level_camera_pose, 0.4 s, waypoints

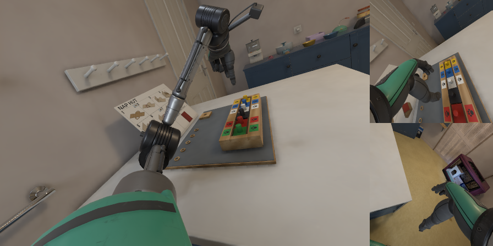R 287 32 -39, 0 100 0, 94 0 33, 96, tips 15 -12 123, 21 106 124, 4 106 125, -13 107 122, -28 104 102. L 142 86 569, 2 97 23, -19 23 -95, 61, tips 15 -9 124, 24 -85 126, 7 -84 125, -10 -40 66, -22 -39 59. Base. Head 72 11. Camera 291, -13 30 94, 92 38 0
R572508240500600500594500533096t500500500i500500500m500500500r500500500l500500500 L535522392502597523481523405061t500500500i500500500m500500500r500500500l500500500 B500500500 E500500

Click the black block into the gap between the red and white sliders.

done
